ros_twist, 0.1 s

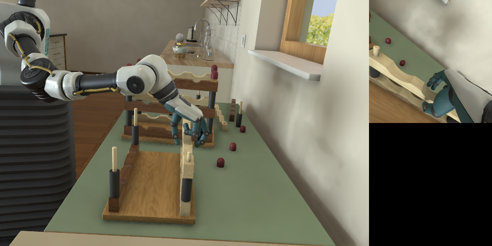R 535 -623 141, 2 0 -100, 96 -27 2, 39, tips 15 20 124, 24 74 126, 6 74 125, -10 40 65, -22 40 59. Base. Camera 299 -1362 455, 27 91 -32, 96 -27 7

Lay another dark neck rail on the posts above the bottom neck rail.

twist: {linear: {x: 0.000, y: 0.001, z: 0.078}, angular: {x: 0.00, y: 0.00, z: 0.00}}
gripper: {position: 0.039}
thumb: {thumb_x: 0.000, thumb_y: 0.000, thumb_z: 0.000}
index: {index_x: 0.000, index_y: 0.000, index_z: 0.000}
middle: {middle_x: 0.000, middle_y: 0.000, middle_z: 0.000}
ring: {ring_x: 0.001, ring_y: -0.005, ring_z: 0.011}
little: {little_x: 0.000, little_y: 0.000, little_z: 0.000}
cmd_vel: {linear: {x: 0.000, y: 0.000}, angular: {z: 0.00}}
